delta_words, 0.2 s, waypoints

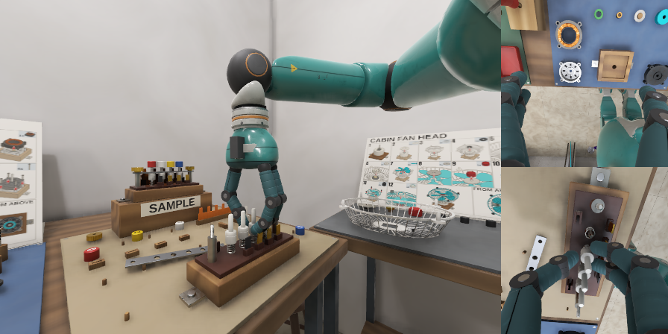R 2 95 302, 2 100 0, 85 -1 -53, 13, tips 0 -15 145, 12 15 146, -12 14 146. L -434 -113 -68, 0 100 0, 70 0 72, 126, tips 0 75 145, 12 -74 147, -12 -74 147. Base. Head -46 1. Camera 158, 0 2 100, 100 0 0

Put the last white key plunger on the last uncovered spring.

R up 42 away 4 open 2t500500500i500501500m500502500 L right 1 E501501
